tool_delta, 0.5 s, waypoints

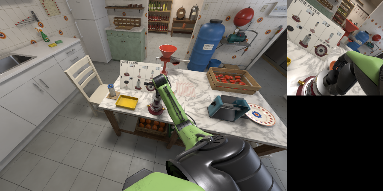R 112 542 531, 3 100 0, 29 -1 96, 46, tips 15 17 124, 24 77 125, 6 78 125, -10 41 63. Base. Camera 1566, 0 74 68, 100 0 0

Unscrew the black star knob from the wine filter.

R497500500495535545476t501510499i500493500m500493499r500500502 B500500500
